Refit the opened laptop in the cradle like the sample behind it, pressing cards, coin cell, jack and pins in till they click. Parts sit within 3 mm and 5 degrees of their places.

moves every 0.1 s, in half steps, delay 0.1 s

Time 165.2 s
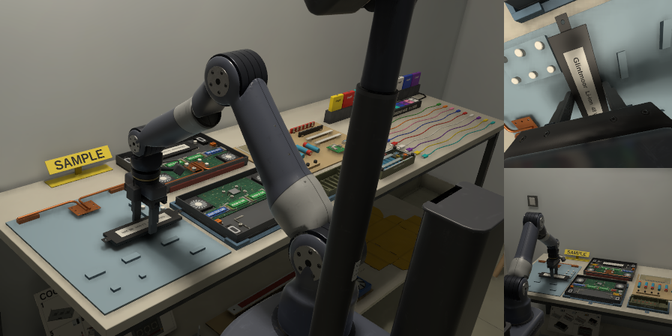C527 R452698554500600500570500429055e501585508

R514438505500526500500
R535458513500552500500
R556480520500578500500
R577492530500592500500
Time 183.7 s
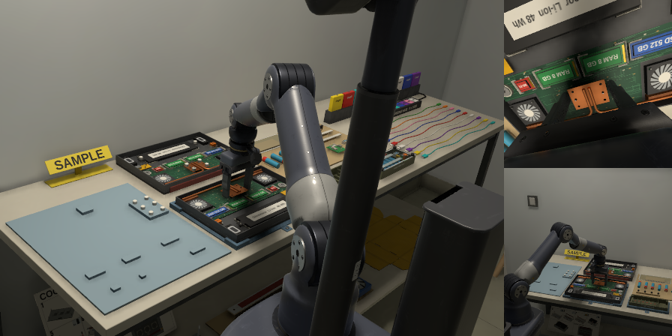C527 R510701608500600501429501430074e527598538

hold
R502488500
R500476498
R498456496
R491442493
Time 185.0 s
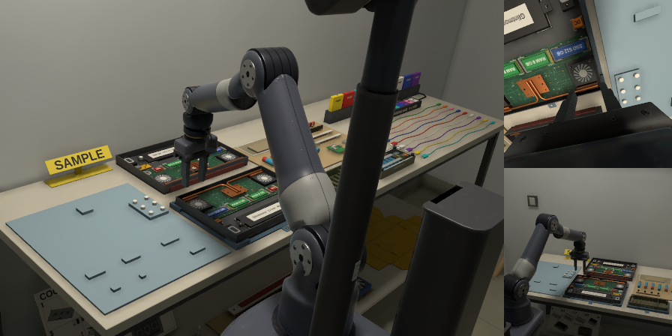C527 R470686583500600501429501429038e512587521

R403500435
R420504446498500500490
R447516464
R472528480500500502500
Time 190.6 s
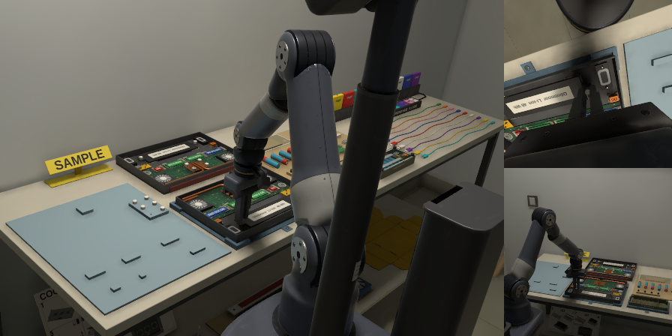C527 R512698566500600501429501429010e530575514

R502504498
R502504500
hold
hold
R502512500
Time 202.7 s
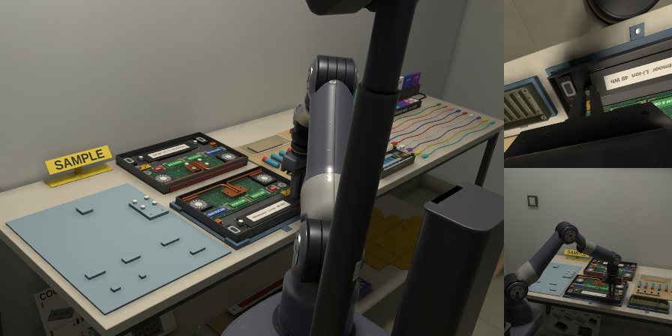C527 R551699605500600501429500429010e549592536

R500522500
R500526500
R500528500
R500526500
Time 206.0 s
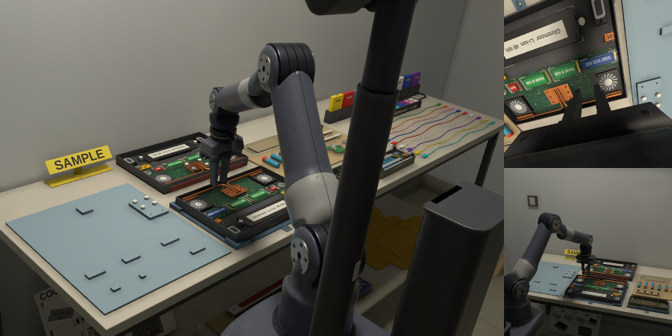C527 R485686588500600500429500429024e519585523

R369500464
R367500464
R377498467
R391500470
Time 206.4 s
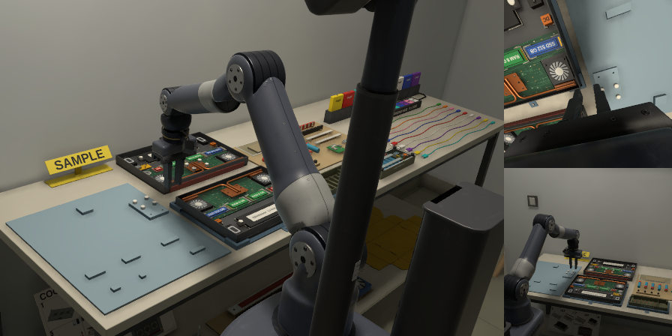C527 R459686582500600500429500429024e505591521

R426514478
R459526487
R482530495
R496532498
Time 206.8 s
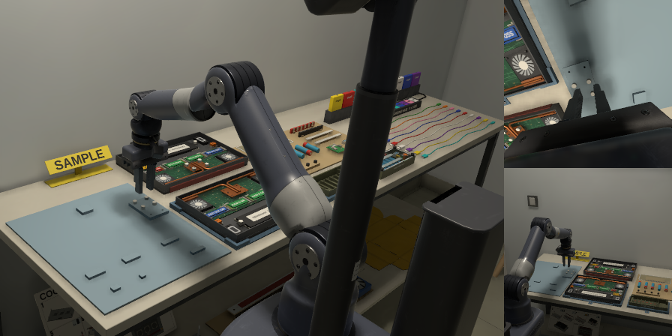C527 R448691579500600500429500429024e498597521

R502526500
R504518500
R504508500
R502504500
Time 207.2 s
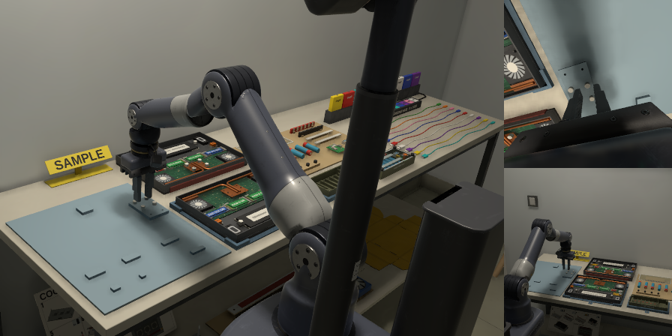C527 R448696579500600500429500429024e497598522

hold
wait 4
R504498500
hold
hold
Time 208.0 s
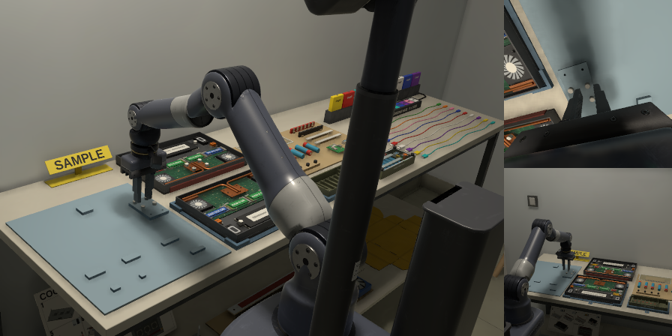C527 R448696579500600500429500429024e497598522

hold
R502506500
R502516500
R502524500
R502524500
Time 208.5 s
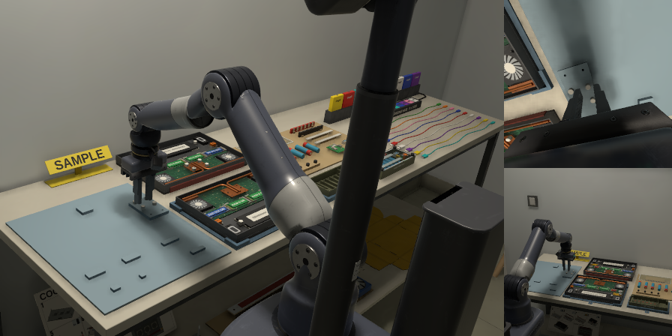C527 R448698579500600500429500429024e497600523

R502516500
R502508500502500500500
hold
hold
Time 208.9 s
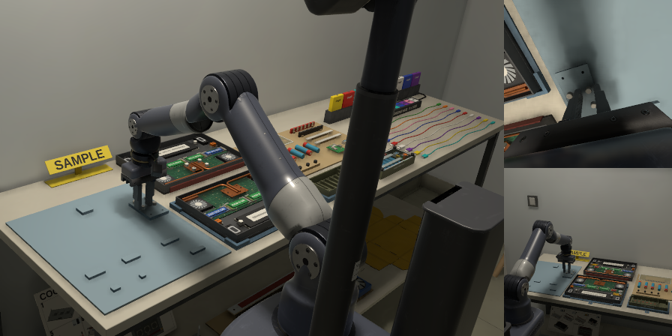C527 R448702579500600501429501429024e496601523

R502498498500500500482
hold
hold
hold
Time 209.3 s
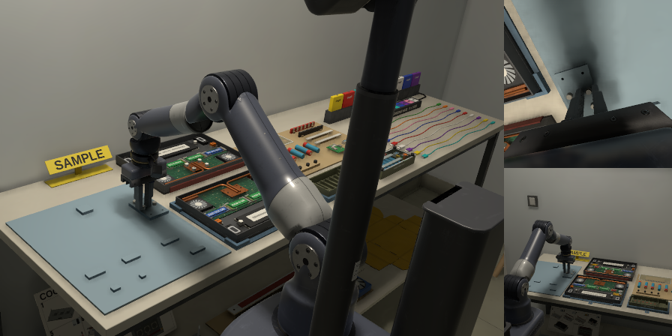C527 R448702579500600501429501429010e496601523

hold
hold
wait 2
R500488500
R502476500
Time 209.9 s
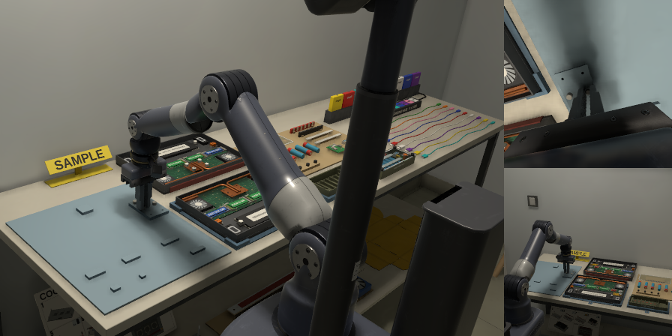C527 R448701579500600501429501429010e496601523

R504456500
R510442503
R531440512
R558448522
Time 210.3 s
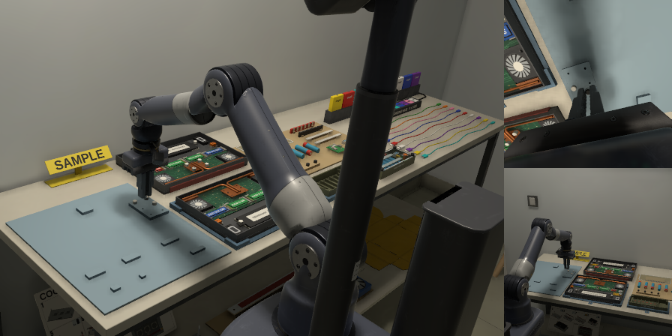C527 R451690580500600501429501429010e500595521

R589468533
R612488544
R620498549
R622498547
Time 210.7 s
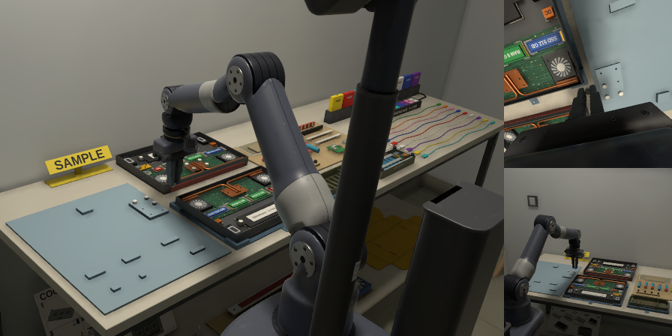C527 R476686590500600501429500429010e512589524

R624498547
R620498545
R607500540
R587502534
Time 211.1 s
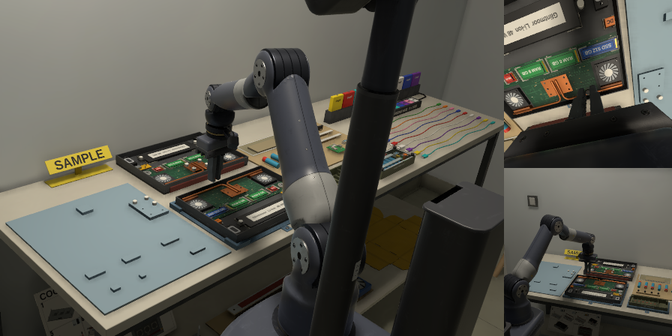C527 R501686599500600501429500429010e524588528

R556512522
R529526510
R512532503
R504528500
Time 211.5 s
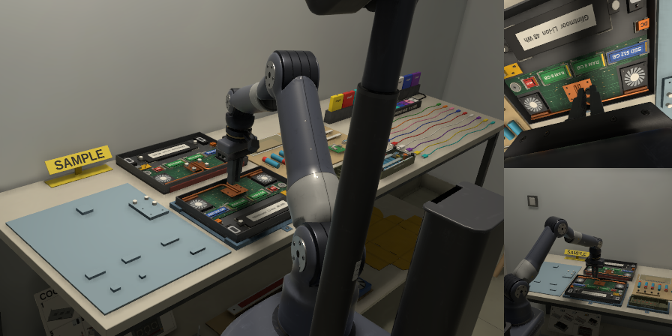C527 R507692602500600501429501429010e527590531

R500522498
R500514498
R500508498
hold
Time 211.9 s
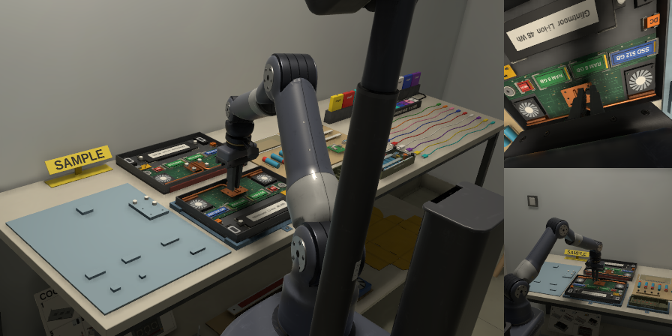C527 R507695602500600501429501429010e527592532

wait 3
R502500500
R502504500
R502506498
R500506498
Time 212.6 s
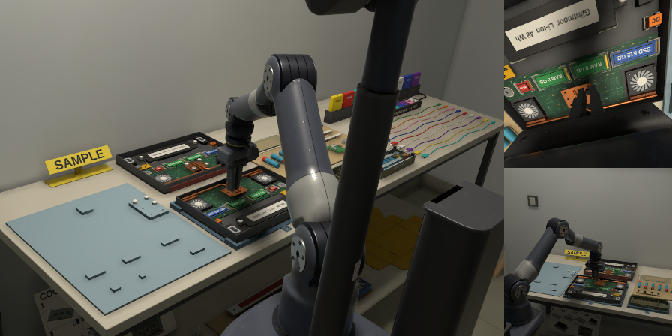C527 R507696602500600501429501429010e527592533

R500506498
R500508498
R502506498
hold
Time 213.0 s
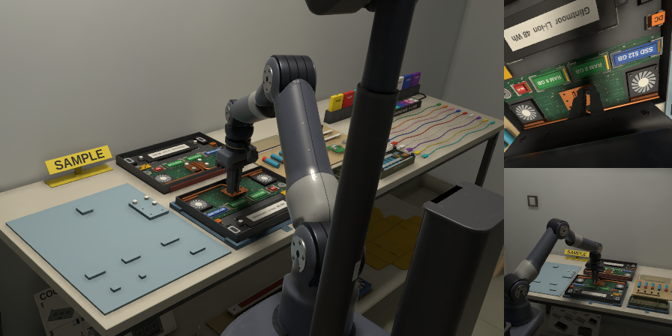C527 R507698602500600501429501429010e526593533

hold
R502508498
R502516498
R502520498
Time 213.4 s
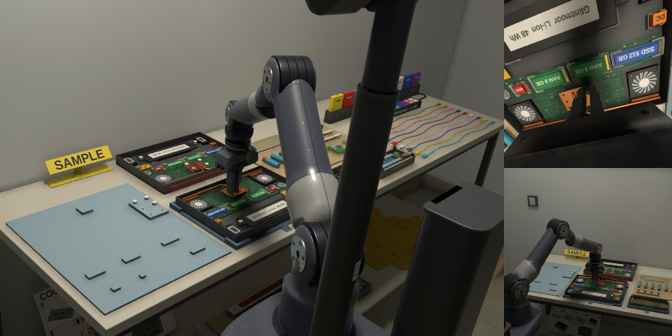C527 R507699602500600501429501429010e526593534

R502524498
R502526500
R502526500
hold
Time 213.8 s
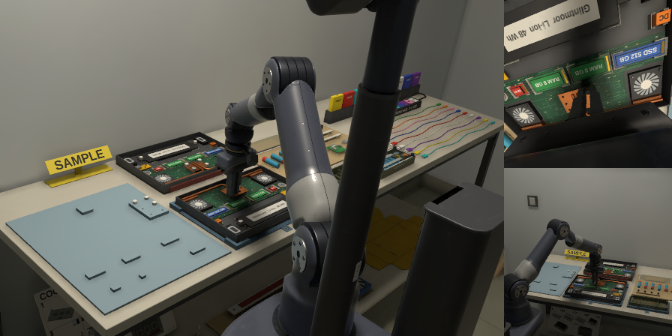C527 R507700602500600501429501429010e526594534

R502526500
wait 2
R502516500
R502508500
R502502500
R502498500500500500510
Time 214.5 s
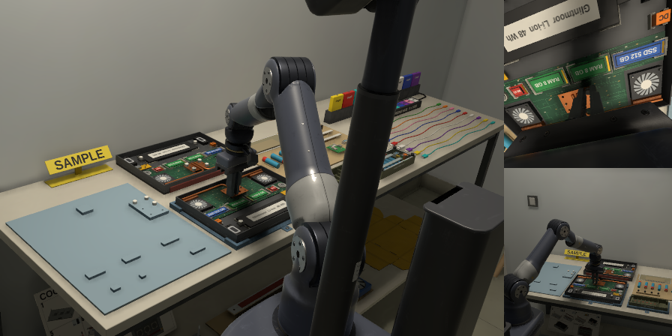C527 R507700602500600501429500429010e526594534

R500498500500500500504
hold
hold
R502498498
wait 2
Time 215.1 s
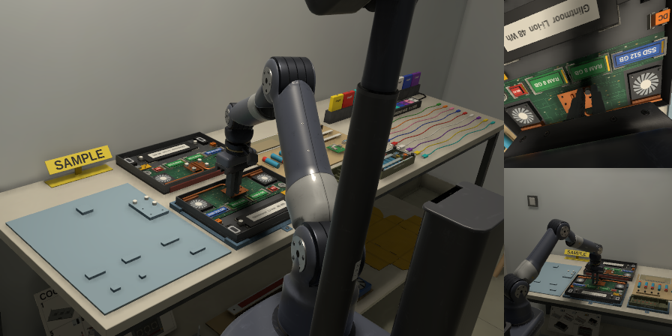C527 R507699602500600501429500429014e526594534

R500498498
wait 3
R502488498
R500476498
R492458497
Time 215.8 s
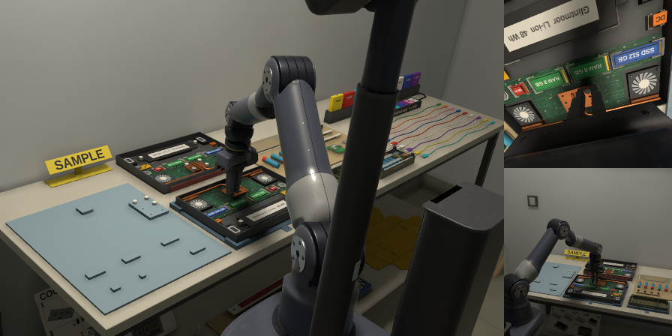C527 R507697602500600501429500429014e526592533

R479444492
R450448482
R420464472500500500510
R393482464
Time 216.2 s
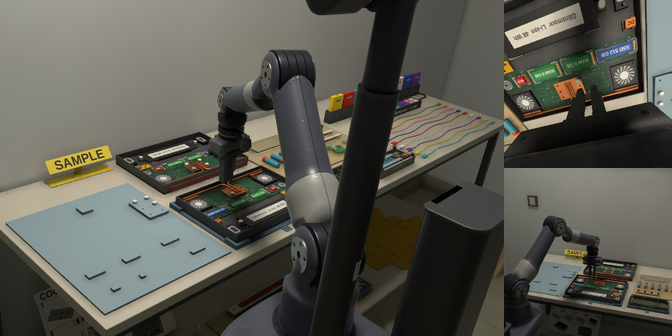C527 R496687598500600501429501429019e522589528

R383494461
R379500459
R379500459
R393500464
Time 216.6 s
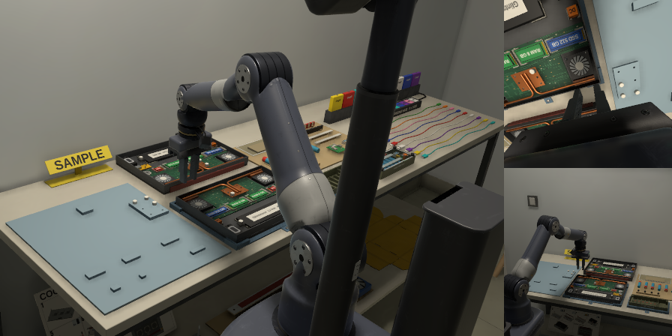C527 R469686590500600501429501429024e509592524

R409504469
R444516478
R471528488
R490532497
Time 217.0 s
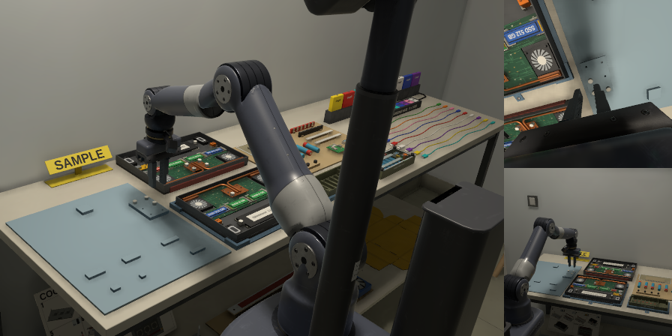C527 R455690585500600501429501429024e502596524

R498530500
R504524500
R504514500
R502506500
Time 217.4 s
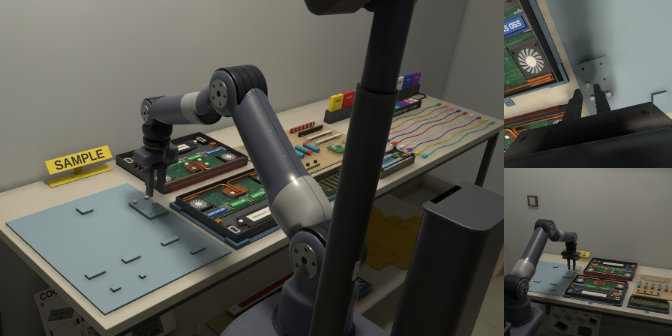C527 R455695585500600501429500429024e501599525

R502502500
R502500498
R502500498
hold
hold
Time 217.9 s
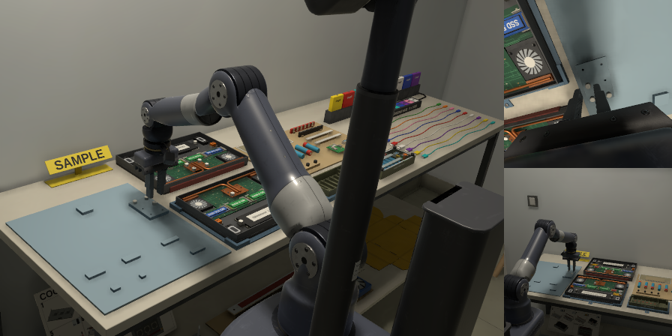C527 R455696585500600501429500429024e500599525

R502506500
R502516500
R502524500
R502524500
R502518498
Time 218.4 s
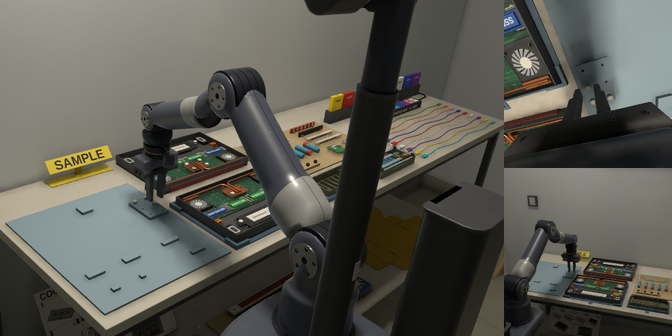C527 R455700585500600501429500429024e500601526

R500508498
R500502500
R502500500
hold
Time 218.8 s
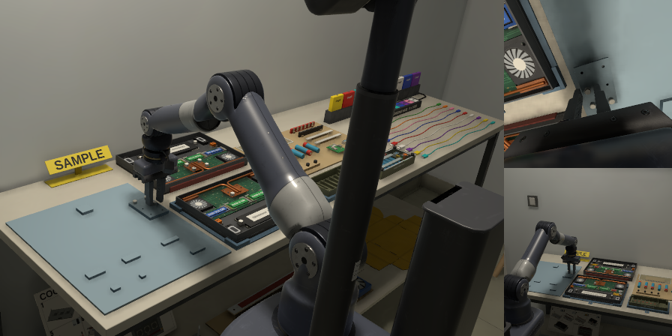C527 R454702585500600501429500429024e499602526

R502498498500500500483
hold
hold
hold
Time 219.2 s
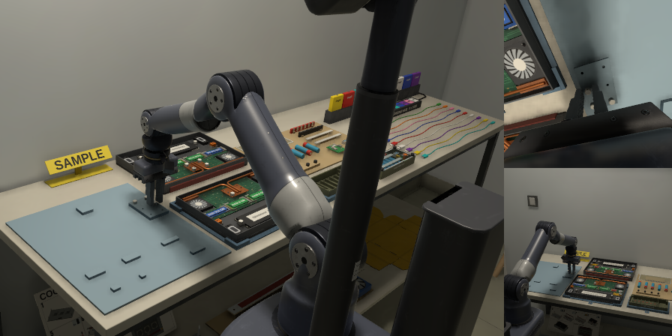C527 R455702585500600501429500429011e499602526

hold
hold
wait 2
R502488500
R502474500
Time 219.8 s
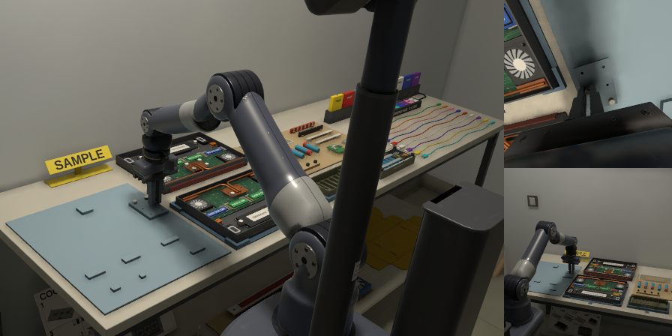C527 R455701585500600501429500429010e499601526

R504456502
R510442503
R535440513
R562448525
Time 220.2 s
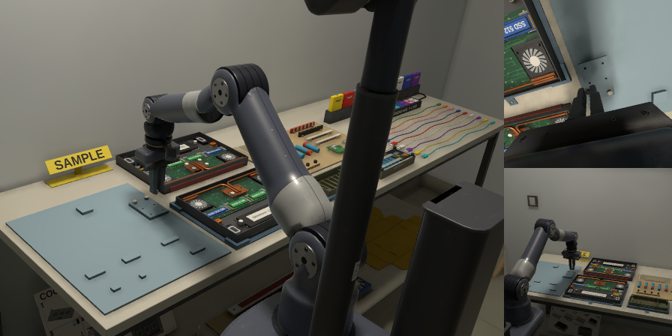C527 R458690587500600501429501429010e503596524

R591470539
R612488546
R622496551
R624498551
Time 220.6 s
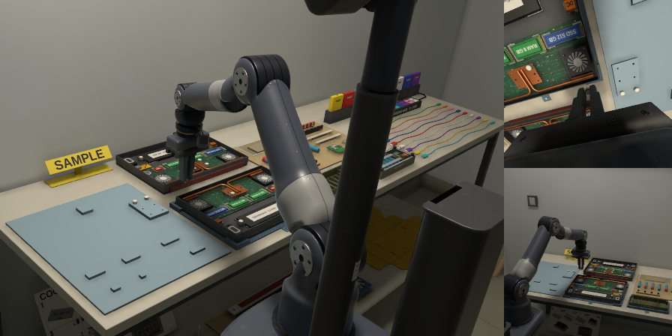C527 R481686596500600501429500429010e515592528

R622500551
R622498551
R610498546
R597502539
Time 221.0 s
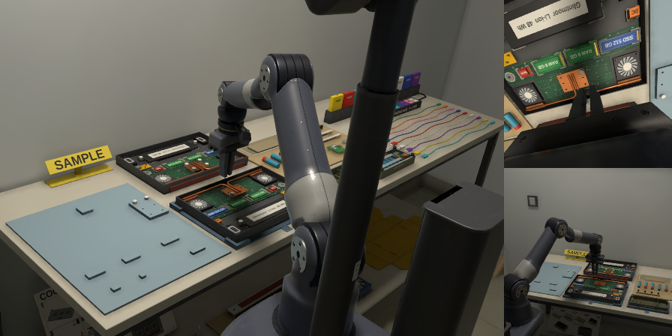C527 R507686607500600501429500429010e527592533

R564514525
R535526513
R512530503
R504528500
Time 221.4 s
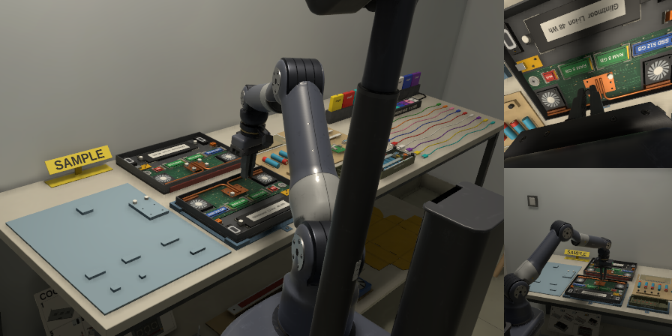C527 R516691611500600500429500429010e531595537

R500522498
R500516498
R500510498
hold
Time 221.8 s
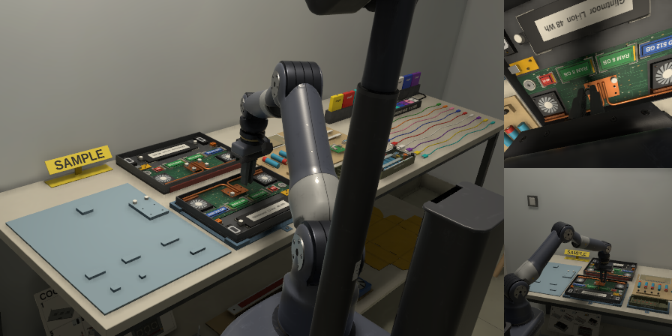C527 R516696611500600501429500429010e531597538

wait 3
R500500498
R500504498
R500506498
R502506498
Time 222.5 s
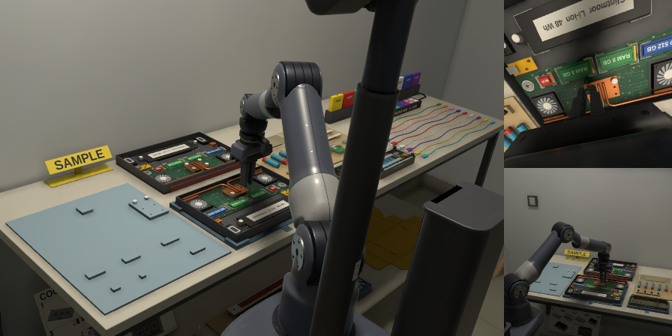C527 R516696611500600501429500429010e531597538

R502506498
R500506498
R500504500
hold
